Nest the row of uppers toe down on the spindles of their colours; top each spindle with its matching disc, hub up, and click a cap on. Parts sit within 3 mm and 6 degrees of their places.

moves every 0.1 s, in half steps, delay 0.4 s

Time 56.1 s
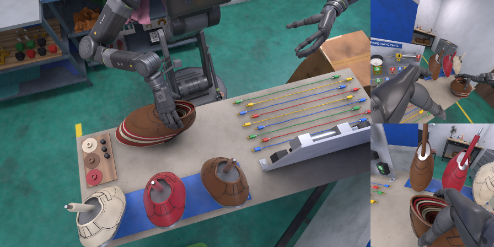C567 R486702348541591501506499400096t515483621i521610622m504609624r488612619l472609599e400684411 L588653392416553492494507600096t516512623i521398625m503394626r487393622l473398604e640644497

Rt500504501i500497501m500501500
Rt500501501i500497501
Ri500494501
Ri500494500
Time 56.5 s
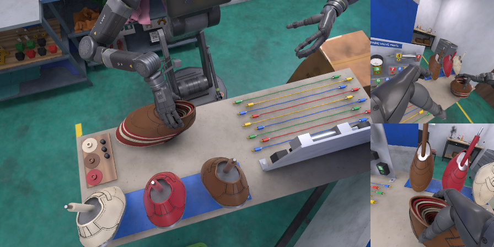C567 R486702348541591501506499400096t515488623i521605625m504606625r488612618l473608599e400684411 L588653392416553492494507600096t516512623i521398625m503394626r487393622l473398604e639644497

Rt500501500i500499500m500499500l499496503
Rt500509502i500496501m500497500r500499500
Rt500517504i500492503m500495501r500498501l499496503
Rt500512503i500493502
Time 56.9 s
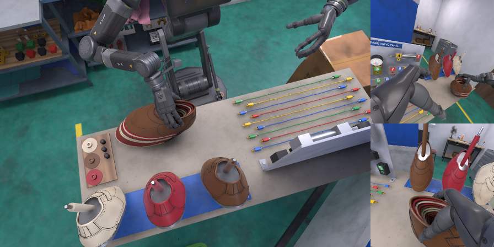C567 R486702348541591502507499400096t515490624i521600625m504607625r488613618l473608599e400684411 L588653392416553492494507600096t516512623i521398625m503394626r487393622l473398604e640644497

R498496499t500516503i500488501m500492501
R498490499502502496500t499517503r500499501
R496484500501502494500t500519503i499487501r500498501
R496476500501500489500t500519503m500492501
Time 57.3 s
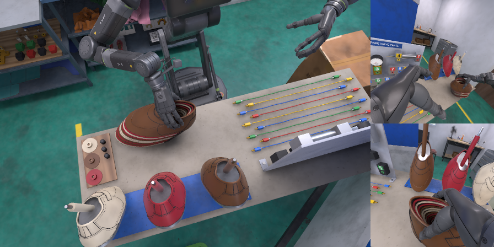C567 R486702348541591501507499400096t516492624i521601626m504606625r488611619l472606601e400684411 L588653392416553492494507600096t516512623i521398625m503394626r487393622l473398604e640644497

R493468501500500487500t500520503i499488502r500497501l501498501
R494460499502500483500
R491454500501502480500
R489448499502500479500t500517502i499487501m500492500
